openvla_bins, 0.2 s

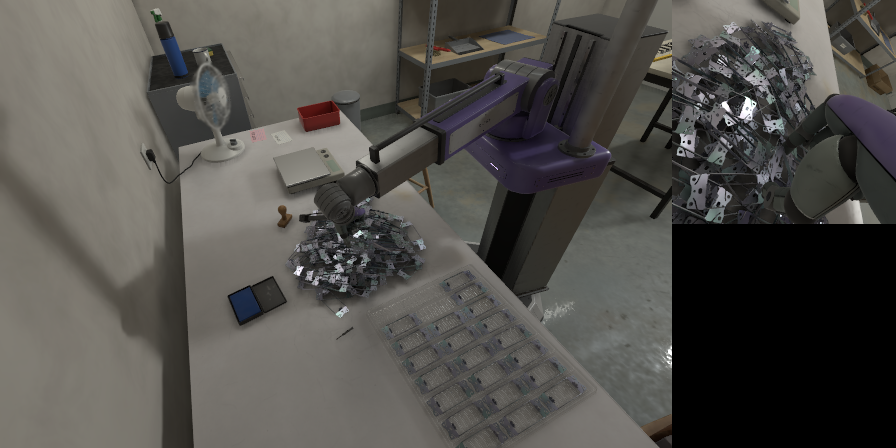R 38 41 975, 21 79 58, 17 -61 77, 12, tips 14 26 122, 15 73 123, 7 32 70, -8 28 64, -17 31 57. Base. Camera 819, -9 -73 -68

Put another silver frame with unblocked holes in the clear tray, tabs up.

127 118 118 128 128 128 0 128 128 128 128 128 128 128 128 128 128 128 128 128 128 128 128 128 128
